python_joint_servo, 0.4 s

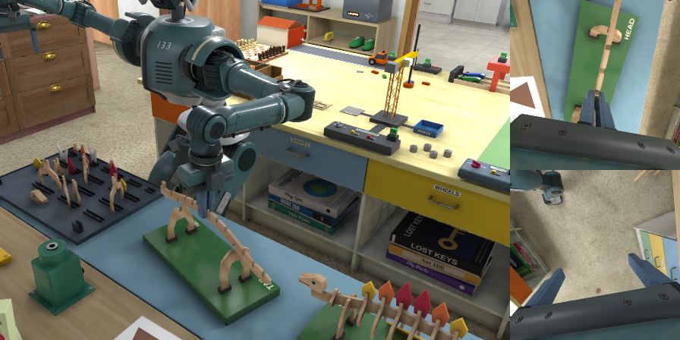R joints 131 82 -106 96 -81 114 -75, 367 -480 279, -1 0 -100, 100 2 -1, 110. L joints 80 91 -74 88 -87 97 -96, 360 565 158, 0 -6 -100, -100 5 0, 5. Torso joints 312. Base. Camera 875 1272 745, -60 -64 -49, -74 67 3
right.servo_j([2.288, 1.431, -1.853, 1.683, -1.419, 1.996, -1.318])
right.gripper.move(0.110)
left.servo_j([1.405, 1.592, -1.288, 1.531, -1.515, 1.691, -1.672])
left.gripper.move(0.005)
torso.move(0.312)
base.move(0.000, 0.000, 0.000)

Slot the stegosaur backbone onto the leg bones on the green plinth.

right.servo_j([2.288, 1.427, -1.853, 1.683, -1.418, 1.996, -1.315])
left.servo_j([1.375, 1.594, -1.311, 1.528, -1.511, 1.641, -1.679])
left.gripper.move(0.000)
